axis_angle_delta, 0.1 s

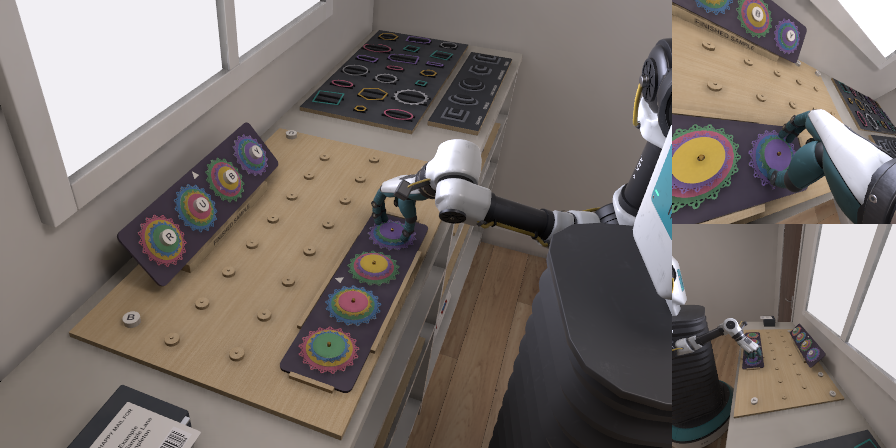R 372 -352 40, 6 0 -100, 70 -71 5, 51, tips 15 13 124, 24 79 126, 6 79 125, -10 40 63, -21 39 59. Base. Camera 378 585 756, 9 -79 -61, -99 -13 2

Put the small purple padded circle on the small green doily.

position: 0.0 0.0 0.3; rotation: -0.72 -0.65 0.25 0.1; gripper: 5.0; thumb: 0.0 0.0 0.0; index: 0.0 0.1 0.1; middle: 0.0 0.0 0.0; ring: 0.0 0.0 0.2; little: 0.0 0.0 0.0
base: 0.0 0.0 0.0
